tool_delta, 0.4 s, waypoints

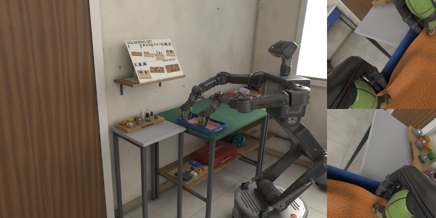R 172 667 1808, 7 100 4, -90 8 -43, 15, tips 15 32 124, 21 61 125, 4 62 125, -12 59 122, -28 64 110. L 280 666 1691, 0 100 -1, 96 1 29, 13, tips 15 -32 125, 21 -59 125, 4 -62 126, -12 -58 121, -28 -63 109. Base. Camera 711, 0 31 95, 100 0 0

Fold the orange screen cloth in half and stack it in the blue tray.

R502505491492500500503t500499500i500502501m500501500r499504500l500501500 L498493491511500500504t500501500i500496500m500500500r499496501l501497500 B500500500
